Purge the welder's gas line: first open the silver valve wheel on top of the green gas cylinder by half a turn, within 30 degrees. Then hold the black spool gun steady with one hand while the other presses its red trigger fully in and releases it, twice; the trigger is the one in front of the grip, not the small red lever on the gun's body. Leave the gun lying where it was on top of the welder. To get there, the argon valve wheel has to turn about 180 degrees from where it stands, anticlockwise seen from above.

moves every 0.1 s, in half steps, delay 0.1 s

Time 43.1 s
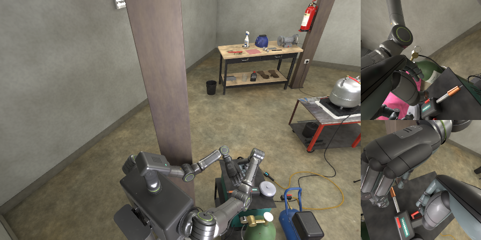C540 R596823457511594468443533575000t525553595i521557648m507552589r488547579l474546571e567790390 L575823442540589476502525597038t518472648i525416649m504416649r485416645l467414630e485797449

hold
hold
hold
hold
hold
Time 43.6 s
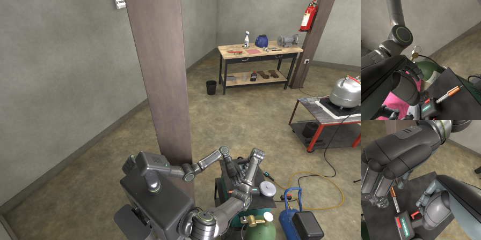C540 R596823457511594468443533575000t525553595i521557648m507552589r488547579l474546571e567790391 L576823442540589476502526597038t518472648i525416649m504416649r485416645l467414630e485797449

hold
hold
hold
hold
hold
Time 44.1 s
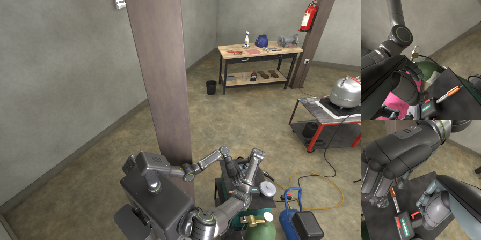C540 R596823457511594468443533575000t525553595i521557648m507552589r488547579l474546571e567790391 L576823442540589476502526597038t518472648i525416649m504416649r485416645l467414630e485797449

done
